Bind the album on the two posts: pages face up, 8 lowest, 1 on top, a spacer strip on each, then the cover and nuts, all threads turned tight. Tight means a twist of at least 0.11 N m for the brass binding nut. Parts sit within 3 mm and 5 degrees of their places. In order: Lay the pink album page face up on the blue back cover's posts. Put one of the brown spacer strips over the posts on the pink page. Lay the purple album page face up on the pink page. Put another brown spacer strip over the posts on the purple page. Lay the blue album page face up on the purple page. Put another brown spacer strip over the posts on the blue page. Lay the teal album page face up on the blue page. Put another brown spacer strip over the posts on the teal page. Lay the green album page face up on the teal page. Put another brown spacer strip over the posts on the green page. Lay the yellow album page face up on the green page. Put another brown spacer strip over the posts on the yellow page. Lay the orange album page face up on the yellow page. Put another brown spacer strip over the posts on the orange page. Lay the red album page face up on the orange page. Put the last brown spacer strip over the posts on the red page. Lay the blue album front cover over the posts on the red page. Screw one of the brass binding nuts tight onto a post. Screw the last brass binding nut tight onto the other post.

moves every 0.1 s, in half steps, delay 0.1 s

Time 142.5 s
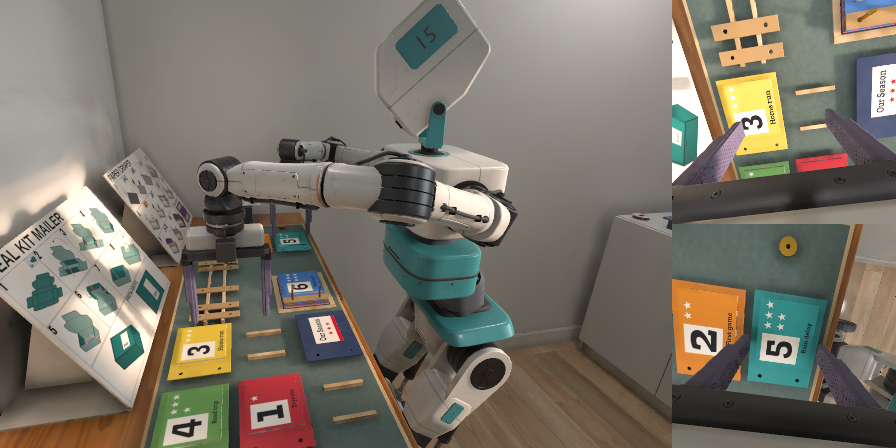C520 R468618540500600500597500524096e497562608 L454607410500600500597500524117e524536382

R502522502
R500514500
R500508500
R500504500
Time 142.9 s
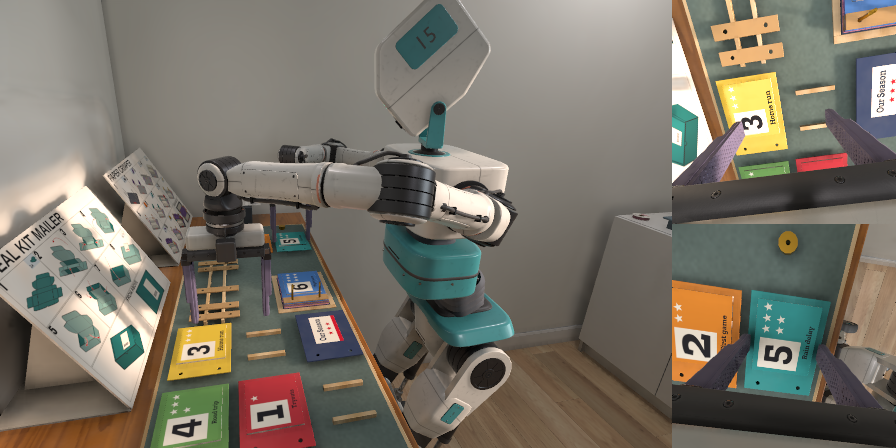C520 R468622540500600500597500524096e498563609 L454607410500600500597500524117e524536382

R500502500
R500502500500500500484
hold
hold
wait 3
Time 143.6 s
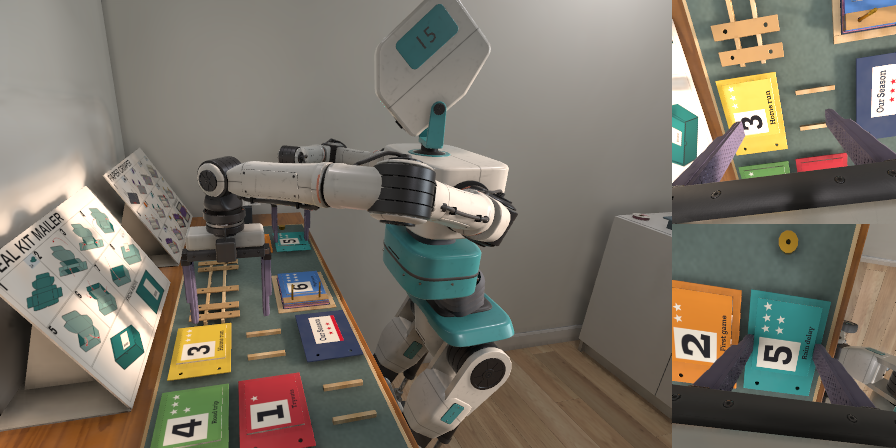C520 R468622540500600500597500524084e498564609 L454607410500600500597500524117e524536382

hold
R500502500500500500494
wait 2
R500492498 L497500506
R502478490 L492500513
R505454466 L483500532
R511438441 L472500548
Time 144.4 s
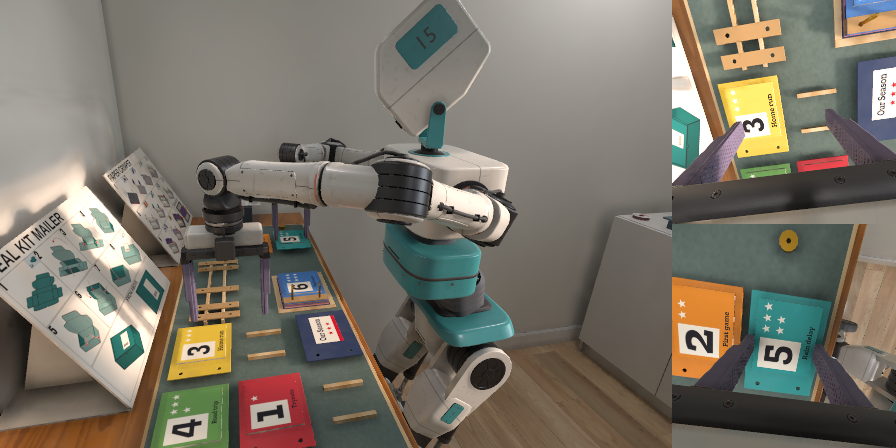C520 R468618539500600500597500524084e497563608 L453607412500600500597500524117e523536383

R517442416e443470435 L462500563
R520458396e438470418 L457502572
R521478388e440476404 L456510574
R524494386 L456518574
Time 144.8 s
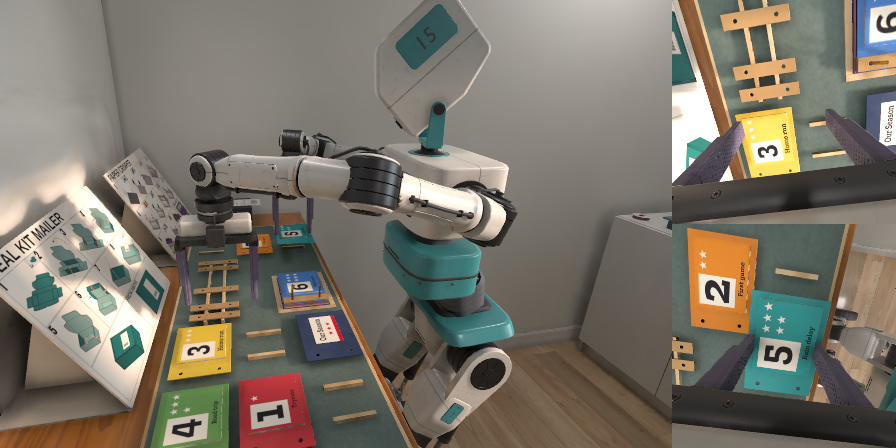C520 R472607519500600501597500524084e485557593 L445607426501600500597499524117e514537394

R522500386 L461528567500500502500
R522500386 L467534556
R522500386 L478526535
R521502388 L489514519
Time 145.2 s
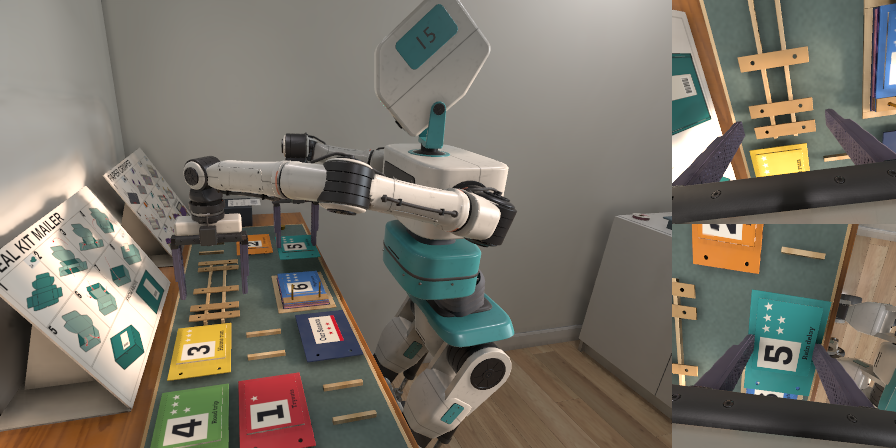C520 R476607497500600501597500524084e475554570 L437613439501600499597500524117e505541408

R521502400
R517502416
R510500445
R504500472
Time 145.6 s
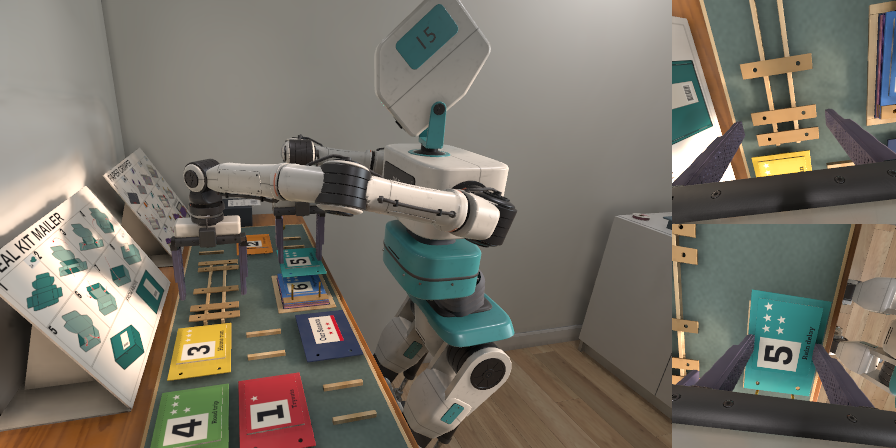C520 R481608475500600501597500524084e473553548 L436615441500600500597500524117e504543411

hold
R500500498
R500500500
hold
hold
